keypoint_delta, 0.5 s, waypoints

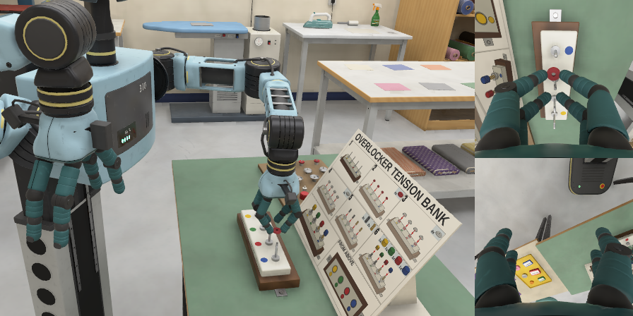R -191 312 481, 0 100 0, 28 0 96, 112, tips 19 -66 131, 19 66 131, -19 66 131, -19 -66 131. L 110 547 804, -1 100 1, -98 0 -18, 15, tips 19 15 131, 19 -16 131, -19 -11 130, -19 11 129. Base. Camera 660, 2 44 90, 100 -5 0

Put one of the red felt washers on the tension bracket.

R500500500500500501500500501 L499501479516501500487500495t500497499i500505499m500500500r500500500 B500500500
